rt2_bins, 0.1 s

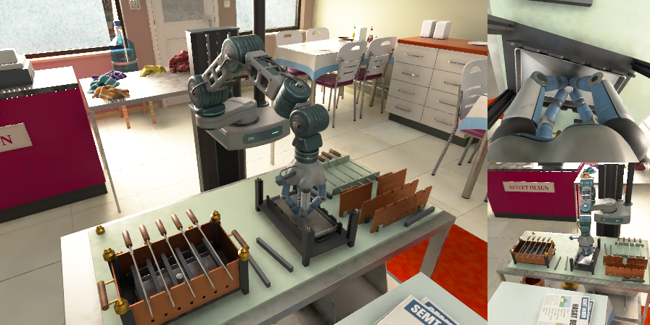R 598 -94 75, -1 -1 -100, -84 54 0, 11, tips 0 -15 156, 15 0 157, 0 14 157, -15 0 157. Base. Camera 1155 -561 623, -78 40 -49, 48 88 -3

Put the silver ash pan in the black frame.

0 128 128 126 128 128 128 255 128 128 128 128 128 128 128 128 128 128 128 128 128 128 128
